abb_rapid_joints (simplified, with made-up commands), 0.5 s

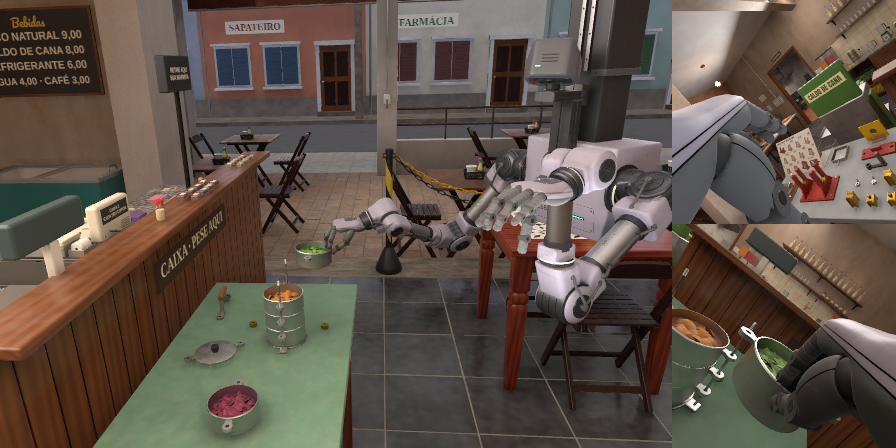R joints 8 32 109 3 -56 33, 578 -468 1010, 46 -15 -88, 83 -28 48, 0, tips 15 41 123, 21 53 125, 5 52 124, -12 58 121, -29 49 109. L joints 52 3 126 0 -106 0, 566 291 1298, 57 5 -82, -82 -2 -57, 96, tips 15 12 123, 26 -105 124, 5 -106 125, -16 -106 122, -40 -102 103. Torso joints 459. Base. Camera 1180 917 1601, -39 -87 -31, -91 42 -3
T_ROB_R: MoveAbsJ [8.0,32.5,108.9,2.7,-55.7,32.8], v10, fine, tool0;
T_ROB_R: g_MoveTo 0.0;
T_ROB_R: Set_thumb [15.1,41.1,123.3];
T_ROB_R: Set_index [20.9,52.7,125.4];
T_ROB_R: Set_middle [5.0,52.1,124.3];
T_ROB_R: Set_ring [-11.7,57.6,120.8];
T_ROB_R: Set_little [-28.5,49.4,109.4];
T_ROB_L: MoveAbsJ [51.6,2.9,126.0,0.0,-106.0,0.1], v10, fine, tool0;
T_ROB_L: g_MoveTo 96.0;
T_ROB_L: Set_thumb [15.0,12.0,123.1];
T_ROB_L: Set_index [25.9,-105.4,124.4];
T_ROB_L: Set_middle [5.0,-106.2,125.3];
T_ROB_L: Set_ring [-16.1,-106.4,121.7];
T_ROB_L: Set_little [-39.7,-102.0,103.2];
Set_torso [458.6];
Set_base [0.0,0.0,0.0];

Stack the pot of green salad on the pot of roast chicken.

T_ROB_R: MoveAbsJ [28.7,21.3,105.6,3.2,-70.1,17.6], v300, fine, tool0;
T_ROB_R: Set_thumb [20.0,72.5,106.4];
T_ROB_R: Set_index [18.9,32.6,115.4];
T_ROB_R: Set_middle [5.0,44.4,120.4];
T_ROB_R: Set_ring [-11.8,53.9,119.3];
T_ROB_R: Set_little [-28.8,49.3,109.4];
T_ROB_L: MoveAbsJ [51.6,3.0,125.9,0.1,-106.1,0.2], v10, fine, tool0;
Set_base [-0.1,0.0,0.0];
